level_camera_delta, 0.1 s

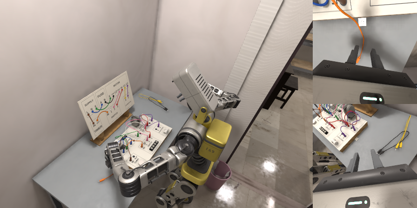R 304 942 1242, -71 66 -26, -35 0 94, 36. L -129 1062 636, 0 100 0, 69 0 -72, 36. Base. Camera 1960, 8 63 77, 99 -12 0

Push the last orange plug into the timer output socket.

R500500500 L500486500500500500500
